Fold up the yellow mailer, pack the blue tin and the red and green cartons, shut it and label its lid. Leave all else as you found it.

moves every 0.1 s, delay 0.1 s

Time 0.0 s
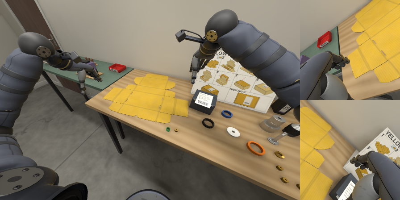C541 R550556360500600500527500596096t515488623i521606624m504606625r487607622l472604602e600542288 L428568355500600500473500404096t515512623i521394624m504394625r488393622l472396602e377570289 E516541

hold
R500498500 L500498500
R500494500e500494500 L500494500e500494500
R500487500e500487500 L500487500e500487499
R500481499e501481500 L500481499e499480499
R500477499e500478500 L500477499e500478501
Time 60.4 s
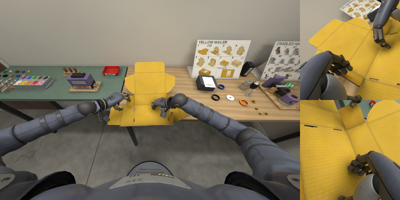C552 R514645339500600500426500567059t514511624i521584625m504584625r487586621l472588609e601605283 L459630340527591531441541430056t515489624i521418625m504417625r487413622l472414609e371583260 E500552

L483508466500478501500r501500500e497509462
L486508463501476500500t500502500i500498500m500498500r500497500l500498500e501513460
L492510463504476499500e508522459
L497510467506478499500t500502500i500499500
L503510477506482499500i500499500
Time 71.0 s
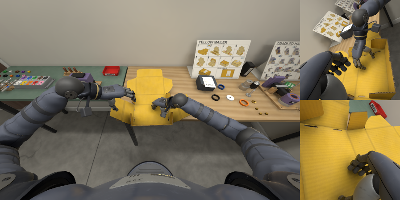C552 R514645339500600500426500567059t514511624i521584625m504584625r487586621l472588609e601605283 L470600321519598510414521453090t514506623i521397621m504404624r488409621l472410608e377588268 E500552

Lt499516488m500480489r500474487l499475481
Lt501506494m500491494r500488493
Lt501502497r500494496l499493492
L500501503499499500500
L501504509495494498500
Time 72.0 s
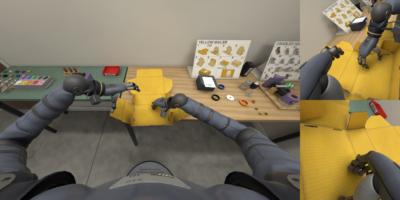C552 R514645339500600500426500567059t514511624i521584625m504584625r487586621l472588609e601605283 L471603329528596496431517429096t515536606i521370607m504370608r488369604l469375583e380592271 E500552

L502512526481476490500
L502512526481476490500
L502512526481476490500
L502512525482477490500
L502512523484479491500
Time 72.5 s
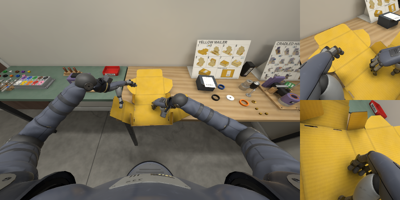C552 R514645339500600500426500567059t514511624i521584625m504584625r487586621l472588609e601605283 L472608341551584481470496405096t515536606i521370607m504370608r488369604l469375583e387598275 E500552

L503512520485481492500
L505513517488484493500
L507515514491487495500
L511521511495491497500
L516525509498494498500
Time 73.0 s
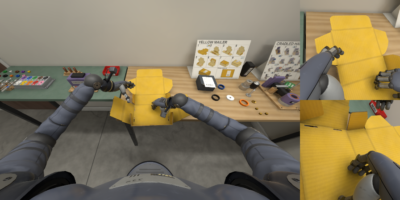C552 R514645339500600500426500567059t514511624i521584625m504584625r487586621l472588609e601605283 L475614351569570481500474403096t515536606i521370607m504370608r488369604l469375583e394603277 E500552

L520529507501497499500
L521529503503499500500
L515519490505500500500
L507507475505500500500
L503497467505500500500
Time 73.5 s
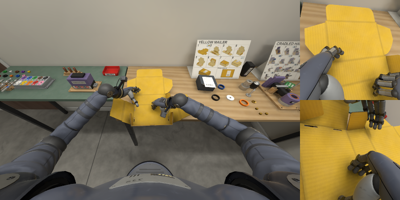C552 R514645339500600500426500567059t515510624i521584625m504584625r487586621l472588609e601605283 L484627351571569486504476403096t515536606i521370607m504370608r488369604l469375583e400611274 E500552

L503495466505500500500
L504499465505500500500
L504504465505500500500r498502502
L504509469505500500500r497502502
L504512474506500500500
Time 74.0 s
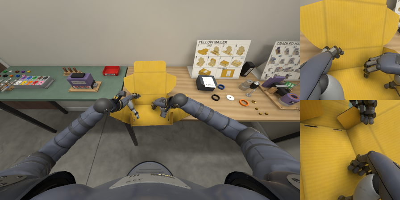C552 R514645339500600500426500567059t514510624i521584625m504584625r487586621l472588609e601605283 L485626334571570495505488401096t515536606i521370607m504370608r489368603l469374582e395613260 E500552

L504515484510500500500
L503516493514500500500r497501501
L502516499516500500500l502502503
L501516501516500501500t500497502i500503502m500502502r497503503l503504505
L500512503510500501500t499496503m500501501r499503502l502504505
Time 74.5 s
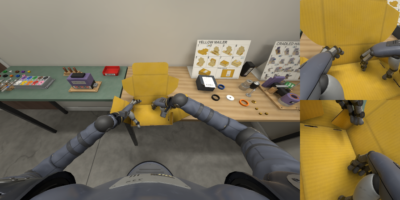C552 R514645339500600500426500567059t514511624i521584625m504584625r487586621l472588609e601605283 L487632327571570510505510401096t516537606i521370607m504370608r489369605l468373581e395617245 E500552

L499509506t495489508i500506504m500503501r499505504l503505506
L500508509t494481513i500510506m500505502
L499507509t494474516i500513507m500507503r499504504l502504505
Rt502498500 L499507509t494474516
L499507509t494473515i500507503m500504502r499503502l502504504
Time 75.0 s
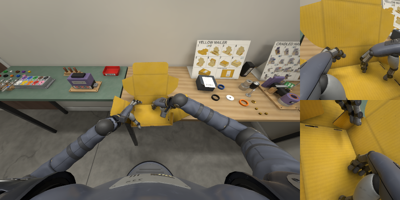C552 R514645340500600500426500567058t513511624i521584625m504585625r487586621l472588609e601605284 L486632327570570514503517401096t523536606i521381614m504376611r489374609l469377586e394617243 E500552

L499507510t493474514i500505502m500503502r498503502l502504504
L499508510t492474513i500505502m500503502r498503502l502504504
L500509510t492475511m500503502r498503502l502504504
L499509508t491484506r498503503l502504504
Lt492494502i500499501m500501502r498504503l502505505
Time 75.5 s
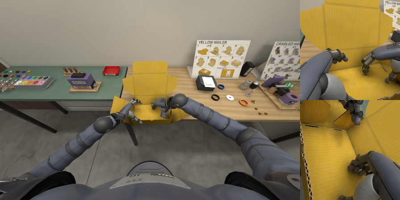C552 R514645339500600500426500567059t514511624i521584625m504584625r487586621l472588609e601605283 L485631329570570515504518402096t523510622i521391618m504382614r490378612l470381590e394617244 E500552

Lt494496501i500499501m500502502r497505504l501506505
Lt494496501i500501502m500503503r497506504l501506505
Lt496494501i500504502m500504503r497506504l501506505
Lt497491502i500505503m500504503r497505503l501506505
Lt497490501i500505502m500504502r496505503l501506505
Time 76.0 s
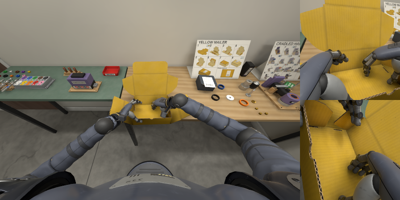C552 R514645339500600500426499567059t514511624i521584625m504584625r487586621l472588609e601605283 L485631329570570518504520402096t519508623i521391620m504385618r491383616l471385594e394617243 E500552

Lt497493501i500503502m500504502r496505503l501507505
Lt496498500i500500501m500502502l501507505
Lt496500500i500500501m500505504r496505503l501508506
Lt497499501i500501502r496508503l501509506
R503509500 Lt497501501i500500502m499503503r496507502
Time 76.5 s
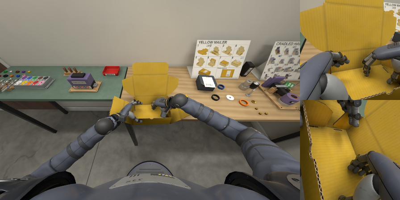C552 R514645340500600500426500567059t514511624i521584625m504584625r487586621l472588609e601605284 L485631329570570518504521402096t518508623i521395623m505390622r491389620l471389598e394617243 E500552

R503493500 Lt498502500i500499501m499500501
R503474500 Lt498502500r498501500l501504502
R501454502t500498500i500500501m500501500 L500506503t498504499i500497499m500497499r498497499l501501501
R501449501i500501500 Lt499507497i500492496m500494497r497491497l501497498
R503458501501500501500m500501501 L499505502t498510495i501488494m500493496r497491497l501495497
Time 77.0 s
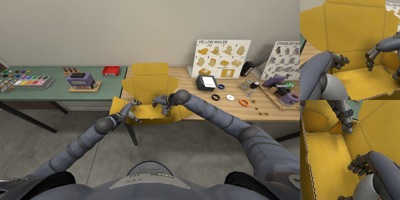C552 R515635339500600500426500567060t515510624i521585625m504585625r487586621l472588609e602601285 L485631329569570518505521402096t516512622i521394624m504392624r492396621l470393600e394617242 E500552

R508470500501499502500t500501501i500501500r500499500l500499500 L499505503t499504498i500494497m500498499r495493498l501498498
R518478498502497503500t500501500i500499500m500498500 Lt499505497i500495497m499498499r496493497l502498498
R529481496504495505500t500503500i500496500m500496500r500497500l500497500 L500505502497500499500t500502498m499500500r494495497l502498498
R542481493506493508500t500507500m500498500 Li500496497r493496497l502497497
R551480491507491510500t500503500m500497500r500497500l500497500 L499505502t501501499i500496497r492497498
